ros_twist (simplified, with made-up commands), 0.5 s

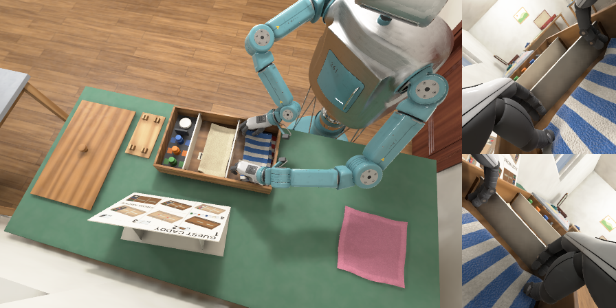R 506 -59 53, 22 -14 -97, 82 -51 26, 24, tips 15 27 125, 21 66 125, 4 66 125. L 629 78 48, 16 -20 -97, -60 76 -26, 27, tips 15 -26 124, 21 -68 125, 4 -68 125. Base. Camera 792 357 1063, -15 -34 -93, -86 50 -4

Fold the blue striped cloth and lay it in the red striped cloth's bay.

right_twist: {linear: {x: 0.000, y: 0.000, z: 0.000}, angular: {x: 0.00, y: 0.00, z: 0.00}}
right_gripper: {position: 0.024}
right_thumb: {thumb_x: 0.000, thumb_y: 0.000, thumb_z: 0.000}
right_index: {index_x: 0.000, index_y: 0.000, index_z: 0.000}
right_middle: {middle_x: 0.000, middle_y: 0.000, middle_z: 0.000}
left_twist: {linear: {x: -0.010, y: 0.000, z: 0.002}, angular: {x: 0.00, y: 0.00, z: 0.00}}
left_gripper: {position: 0.039}
left_thumb: {thumb_x: 0.001, thumb_y: 0.008, thumb_z: 0.000}
left_index: {index_x: 0.000, index_y: -0.006, index_z: 0.000}
left_middle: {middle_x: 0.000, middle_y: -0.006, middle_z: 0.000}
cmd_vel: {linear: {x: 0.000, y: 0.000}, angular: {z: 0.000}}
